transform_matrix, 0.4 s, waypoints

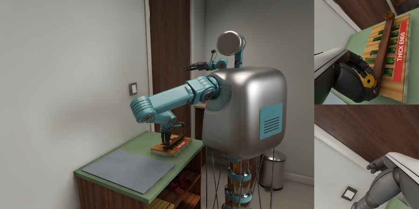R 463 -28 507, 37 93 -3, 90 -37 -23, 96, tips 15 -12 123, 21 106 124, 4 106 125. L 314 271 74, -1 1 -100, -96 29 1, 33, tips 15 -23 124, 24 -71 125, 6 -71 126. Base. Camera -719 957 615, 83 -51 -23, -53 -85 -4
right matrix: 0.223 0.900 0.375 0.463 -0.055 -0.372 0.927 -0.028 0.973 -0.228 -0.034 0.507; gripper: 0.096; thumb: 0.015 -0.012 0.123; index: 0.021 0.106 0.124; middle: 0.004 0.106 0.125
left matrix: -0.294 -0.956 -0.005 0.314 -0.956 0.294 0.007 0.271 -0.005 0.007 -1.000 0.074; gripper: 0.033; thumb: 0.015 -0.023 0.124; index: 0.024 -0.071 0.125; middle: 0.006 -0.071 0.126
base: 0.000 0.000 0.000

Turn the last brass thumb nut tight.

right matrix: 0.223 0.900 0.375 0.463 -0.055 -0.372 0.927 -0.028 0.973 -0.227 -0.034 0.507
left matrix: 0.064 -0.998 0.004 0.315 -0.998 -0.064 0.003 0.271 -0.003 -0.004 -1.000 0.075; index: 0.024 -0.070 0.125
